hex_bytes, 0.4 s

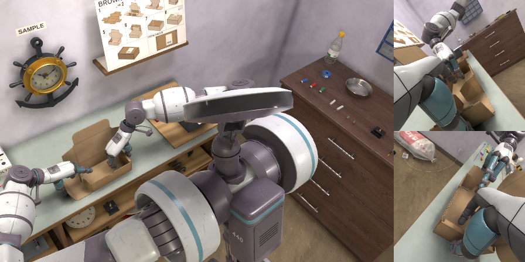R -194 1344 1002, 6 100 4, -75 7 -66, 26, tips 21 25 153, 23 87 153, 9 55 78. L -349 1320 874, 31 91 28, -69 41 -59, 78, tips 21 9 153, 21 -123 155, 9 -55 93. Base. Camera 1367, 8 74 67, 99 -11 0

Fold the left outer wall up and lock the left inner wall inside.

800800800800800800E7B8008008008008008008008008008006FB7489098017FF70F8077EE807800800800800800800800800800
